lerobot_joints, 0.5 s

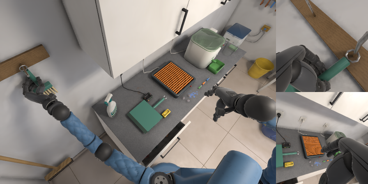R joints 154 -3 -75 59 -78 111 -113, 363 57 857, 0 0 -100, 100 0 0, 96, tips 17 -12 122, 29 105 124, 6 106 125, -18 106 121. L joints 76 62 10 59 7 -42 92, 479 880 819, 94 33 7, 34 -94 -8, 15, tips 18 -29 123, 25 -61 125, 6 -60 124, -14 -60 121. Torso joints 347. Camera 74 376 1405, 53 0 -85, 3 -100 3
{"right_j1.pos": 153.8, "right_j2.pos": -2.9, "right_j3.pos": -75.1, "right_j4.pos": 59.2, "right_j5.pos": -77.9, "right_j6.pos": 111.5, "right_j7.pos": -112.8, "right_grip.pos": 100, "right_thumb_x.pos": 16.9, "right_thumb_y.pos": -11.9, "right_thumb_z.pos": 122.2, "right_index_x.pos": 28.9, "right_index_y.pos": 104.9, "right_index_z.pos": 123.9, "right_middle_x.pos": 5.6, "right_middle_y.pos": 105.9, "right_middle_z.pos": 124.6, "right_ring_x.pos": -17.9, "right_ring_y.pos": 105.5, "right_ring_z.pos": 121.2, "left_j1.pos": 75.5, "left_j2.pos": 62.3, "left_j3.pos": 9.5, "left_j4.pos": 58.7, "left_j5.pos": 7.1, "left_j6.pos": -42.4, "left_j7.pos": 92.3, "left_grip.pos": 16, "left_thumb_x.pos": 17.7, "left_thumb_y.pos": -29.2, "left_thumb_z.pos": 123.4, "left_index_x.pos": 24.8, "left_index_y.pos": -61.1, "left_index_z.pos": 124.6, "left_middle_x.pos": 5.6, "left_middle_y.pos": -60.2, "left_middle_z.pos": 124.5, "left_ring_x.pos": -13.7, "left_ring_y.pos": -59.6, "left_ring_z.pos": 120.9, "t1.pos": 346.7}

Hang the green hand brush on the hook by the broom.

{"right_j1.pos": 147.7, "right_j2.pos": 8.7, "right_j3.pos": -77.5, "right_j4.pos": 79.7, "right_j5.pos": -77.0, "right_j6.pos": 98.9, "right_j7.pos": -107.2, "right_grip.pos": 84, "right_thumb_x.pos": 17.0, "right_thumb_y.pos": -0.9, "right_thumb_z.pos": 123.9, "right_index_x.pos": 28.4, "right_index_y.pos": 94.8, "right_index_z.pos": 124.9, "right_middle_x.pos": 5.6, "right_middle_y.pos": 95.8, "right_middle_z.pos": 124.6, "right_ring_x.pos": -17.4, "right_ring_y.pos": 95.3, "right_ring_z.pos": 121.1, "left_j1.pos": 74.4, "left_j2.pos": 62.6, "left_j3.pos": 10.2, "left_j4.pos": 59.6, "left_j5.pos": 7.4, "left_j6.pos": -42.9, "left_j7.pos": 92.5, "left_grip.pos": 24, "left_thumb_x.pos": 17.8, "left_thumb_y.pos": -24.7, "left_thumb_z.pos": 123.7, "left_index_x.pos": 24.9, "left_index_y.pos": -64.9, "left_index_z.pos": 124.9, "left_middle_x.pos": 5.6, "left_middle_y.pos": -63.8, "left_middle_z.pos": 124.8, "left_ring_x.pos": -13.7, "left_ring_y.pos": -63.0, "left_ring_z.pos": 120.5, "t1.pos": 346.6}
